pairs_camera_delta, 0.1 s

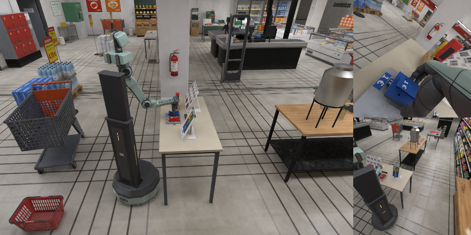R -34 -68 2456, 0 85 52, -5 -52 85, 72, tips 19 8 149, 31 99 150, 8 100 150, -13 52 67. Base. Camera 2133, 0 -85 -52

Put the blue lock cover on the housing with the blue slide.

position x=+0 y=+3 z=+3 rotation rx=-0.2 ry=+0.4 rz=-0.4 grip=-15 thumb thumb_x=+1 thumb_y=+19 thumb_z=-1 index index_x=-1 index_y=-9 index_z=-1 middle middle_x=+0 middle_y=-9 middle_z=-1 ring ring_x=+0 ring_y=+0 ring_z=+0 | base forward=+0 left=+0 turn_left=+0.0
